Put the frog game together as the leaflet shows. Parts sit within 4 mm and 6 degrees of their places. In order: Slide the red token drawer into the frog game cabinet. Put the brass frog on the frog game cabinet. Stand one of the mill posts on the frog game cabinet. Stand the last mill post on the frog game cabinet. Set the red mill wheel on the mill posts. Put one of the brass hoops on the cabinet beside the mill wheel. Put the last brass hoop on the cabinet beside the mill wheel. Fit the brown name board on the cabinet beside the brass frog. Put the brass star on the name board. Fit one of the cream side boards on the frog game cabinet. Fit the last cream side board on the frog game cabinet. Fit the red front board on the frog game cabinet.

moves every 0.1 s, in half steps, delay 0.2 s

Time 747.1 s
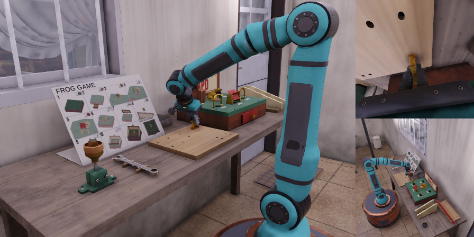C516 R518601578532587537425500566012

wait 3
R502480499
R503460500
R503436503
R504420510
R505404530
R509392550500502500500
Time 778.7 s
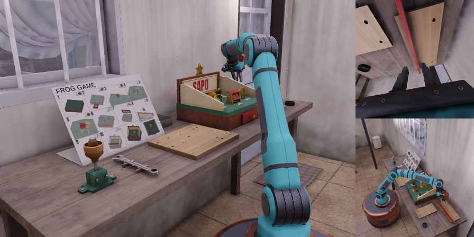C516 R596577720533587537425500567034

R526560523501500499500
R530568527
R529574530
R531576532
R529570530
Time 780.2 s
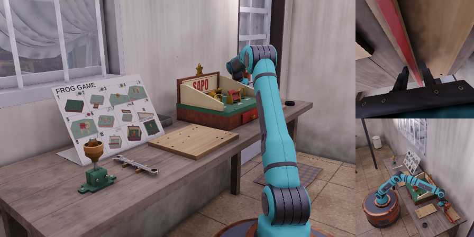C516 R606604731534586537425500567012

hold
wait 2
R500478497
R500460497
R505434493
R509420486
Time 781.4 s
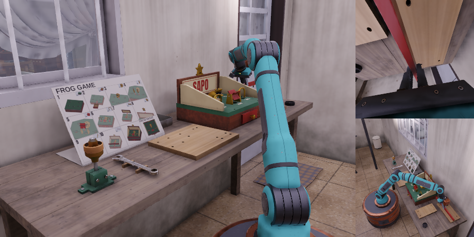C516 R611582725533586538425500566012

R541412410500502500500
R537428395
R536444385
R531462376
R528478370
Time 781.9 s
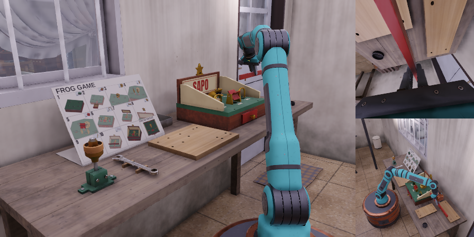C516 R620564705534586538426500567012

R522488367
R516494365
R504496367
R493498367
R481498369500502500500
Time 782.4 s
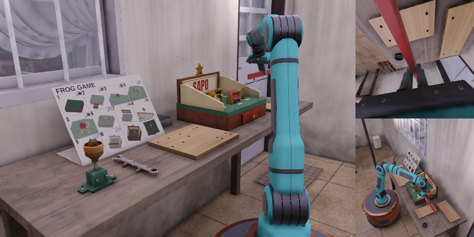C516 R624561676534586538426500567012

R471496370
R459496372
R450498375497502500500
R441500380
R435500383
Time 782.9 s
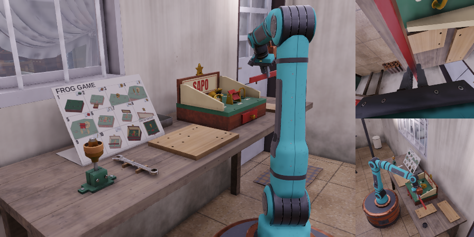C516 R618561648534586538426500568012

R429504388
R427510393
R428518403
R429524415
R428534428
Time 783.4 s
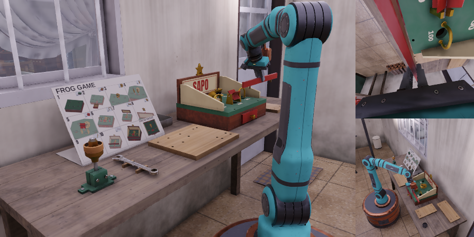C516 R603563624535586537427501568012

R427544437
R431550447501502501500
R439552455
R458552470
R476550484499500501500
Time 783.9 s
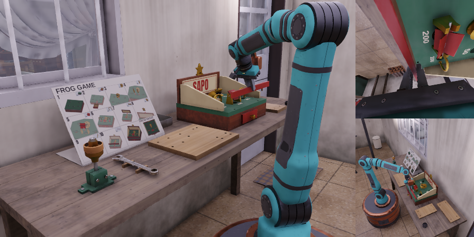C516 R587573611535586537428500569012

R492534494
hold
hold
hold
R500504497
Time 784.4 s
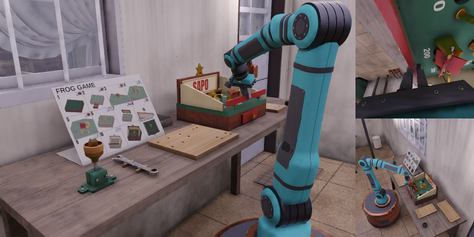C516 R584580609535586536428500569012

R500512497
R500518497
R500518497
R500520497
R500522497
R500516497
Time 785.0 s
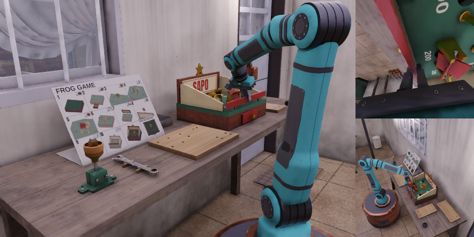C516 R584583609535586536428500569012

hold
hold
hold
R500498497500500500517
hold
hold
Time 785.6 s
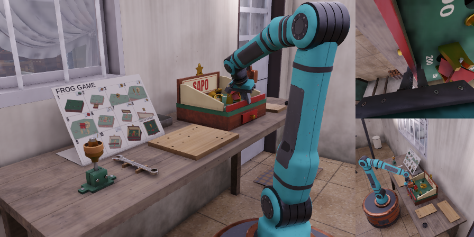C516 R584586609535586536428500569012

hold
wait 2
R493480493
R486462485500498500500
R478442477500496500500
R474432475500492500500
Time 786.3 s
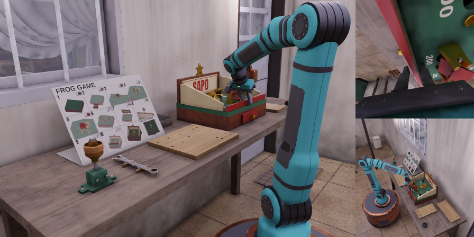C516 R583584608535586536427500569029

R468420483500484500500
R464412487500472500500
R459406493500464500500
R459406494500462500532
R459406494501462502500
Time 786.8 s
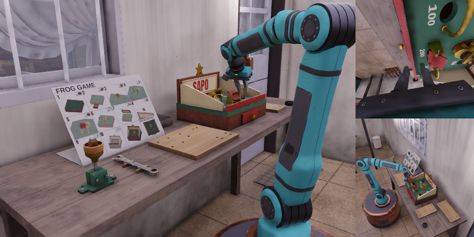C516 R576567604529586541418501557029

R462410495501462502500
R468424495500468500500
R476442496500476500500
R486466497500486500500
hold
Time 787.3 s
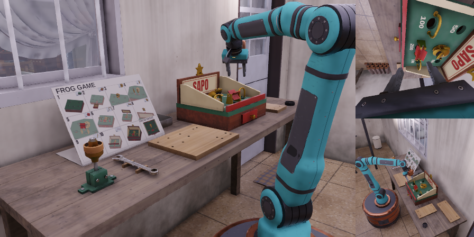C516 R568549604518587547406501534061

hold
hold
hold
hold
hold
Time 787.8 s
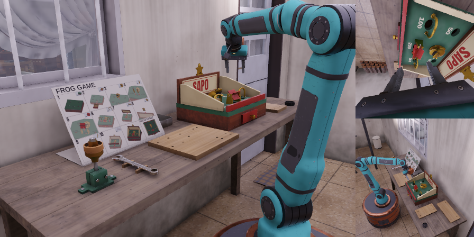C516 R568547604516587547405500532061

hold
hold
hold
hold
hold
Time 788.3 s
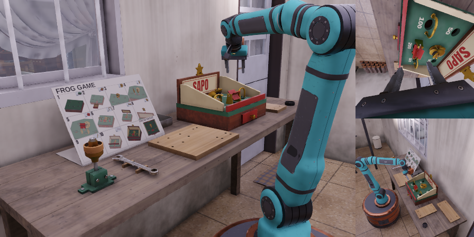C516 R568548604516587548405500532061

done
